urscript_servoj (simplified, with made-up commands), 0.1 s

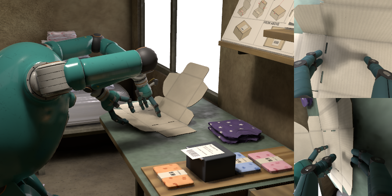R joints 123 26 -99 130 -137 95 129, 421 43 46, 73 9 -68, -68 -9 -73, 37, tips 0 -26 145, 12 28 148, -12 28 148. L joints 112 56 -90 106 -111 77 0, 567 139 23, 37 12 -92, 19 -98 -6, 105, tips 0 62 146, 12 -59 147, -12 -60 146. Torso joints 389. Base. Camera -74 -1456 571, 35 90 -27, 93 -36 0
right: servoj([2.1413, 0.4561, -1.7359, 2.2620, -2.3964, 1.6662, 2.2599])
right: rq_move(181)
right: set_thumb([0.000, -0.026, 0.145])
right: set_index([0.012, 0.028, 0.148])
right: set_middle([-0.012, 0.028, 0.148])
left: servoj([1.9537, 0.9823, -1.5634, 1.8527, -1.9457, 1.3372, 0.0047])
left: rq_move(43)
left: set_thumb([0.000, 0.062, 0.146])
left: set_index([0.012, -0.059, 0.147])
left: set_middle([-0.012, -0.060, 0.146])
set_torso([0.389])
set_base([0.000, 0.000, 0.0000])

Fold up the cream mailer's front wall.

right: servoj([2.1577, 0.4764, -1.7235, 2.2589, -2.3956, 1.6649, 2.2408])
right: rq_move(214)
right: set_thumb([0.000, -0.026, 0.146])
right: set_index([0.012, 0.016, 0.145])
right: set_middle([-0.012, 0.017, 0.145])
left: servoj([1.9512, 0.9513, -1.5841, 1.8303, -1.9376, 1.3582, -0.0173])
left: rq_move(44)
set_base([0.000, 0.000, 0.0004])
